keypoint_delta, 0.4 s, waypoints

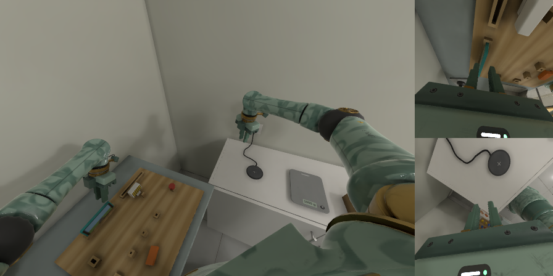R 185 477 529, -1 100 0, 49 1 -87, 20. L -427 551 255, -15 91 -39, 94 1 -34, 22. Base. Camera 1527, 0 67 74, 100 0 0

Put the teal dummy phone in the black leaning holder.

R500499500500500499500500498 L499518499500500500501500502 B500500500
